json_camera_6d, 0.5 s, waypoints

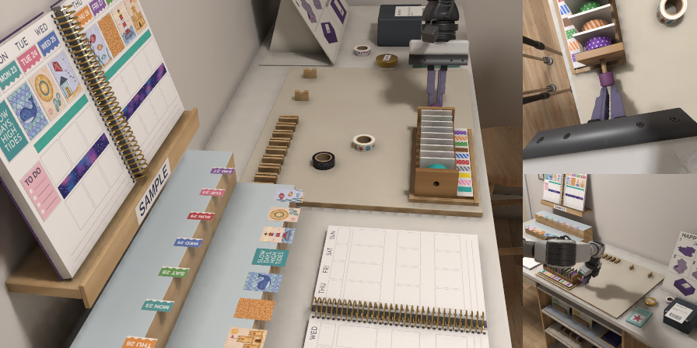R 347 -145 1289, 0 98 22, -97 -5 22, 5. Camera 647, -8 -84 -53
{"arm": {"position": [0.347, -0.145, 1.289], "rotation": [-0.227, 0.210, -0.951, -0.974, -0.051, 0.221], "gripper": 0.005}}

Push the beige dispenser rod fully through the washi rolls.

{"arm": {"position": [0.343, -0.132, 1.269], "rotation": [-0.227, 0.206, -0.952, -0.974, -0.051, 0.221], "gripper": 0.008}}
